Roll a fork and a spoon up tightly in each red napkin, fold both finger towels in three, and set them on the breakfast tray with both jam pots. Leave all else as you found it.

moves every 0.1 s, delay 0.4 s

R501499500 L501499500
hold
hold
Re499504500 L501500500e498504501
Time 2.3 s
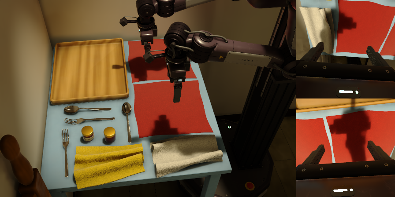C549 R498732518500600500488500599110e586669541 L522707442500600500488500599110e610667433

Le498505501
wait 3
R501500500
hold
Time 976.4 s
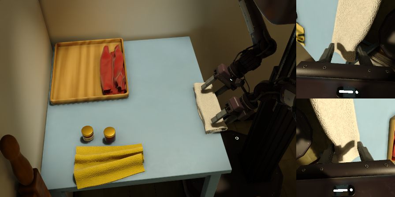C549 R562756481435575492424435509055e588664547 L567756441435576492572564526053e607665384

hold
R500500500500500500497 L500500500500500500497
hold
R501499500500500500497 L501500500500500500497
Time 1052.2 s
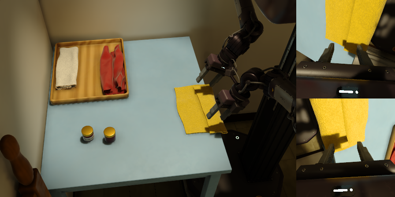C549 R559746485450586493414449490057e583657561 L564746440453588495585547525057e601658370

R512523501499501507500e523505482 L511522501499500506500e519505519
R504523500 L503524500
R497521500 L497521500
R495516500 L496516500
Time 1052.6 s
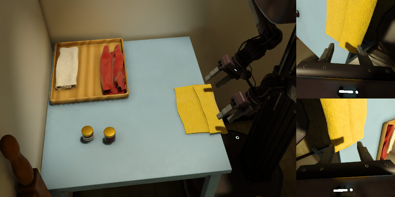C549 R567749487433574492427432491057e594661555 L572749440436577493573563526057e609662379

R497509500 L498509500
hold
hold
hold
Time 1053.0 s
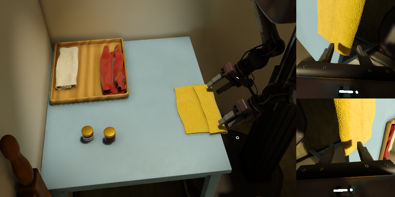C549 R568758487430570492430429492057e600663548 L573758440433574492571566526057e614664385

R498501500500500500506 L498501499500500500506
R495502499500500500508 L494502499500500500508
R492502499 L491502499
R490502499 L489502499
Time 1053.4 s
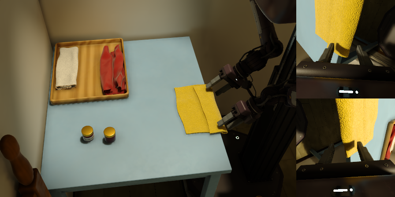C549 R568760487430571492430429492057e600664547 L573760440434574492571566526057e614665386

R487502498 L487502498
R487501498 L487501498
R490500499 L491499499
R496498500500499500497 L496498500500500500497
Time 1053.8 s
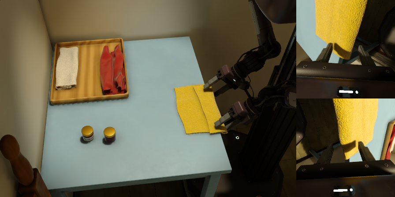C549 R566760486430571492430429492063e599664546 L571761440434575492571566526065e613665386

R502494500 L502494501
R506490501500500500500 L506490501
R508490501 L508490502500500500497
R507493501500500500497 L506492502
